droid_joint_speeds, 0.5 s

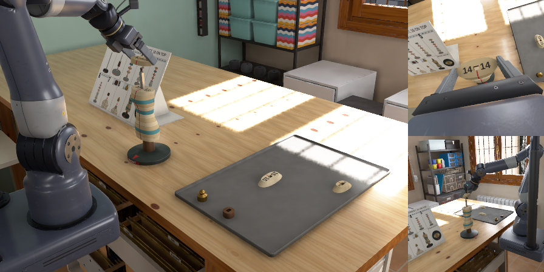R joints -35 -4 104 -26 47 42, 426 169 325, 64 6 -77, 9 -100 1, 93. Torso joints 589. Base. Camera -228 -888 647, 58 69 -43, 76 -65 -3

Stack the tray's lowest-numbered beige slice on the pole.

[-0.05, 0.00, 0.02, -0.04, 0.00, 0.08, 0.21, 0.000, 0.000, 0.000, 0.000]
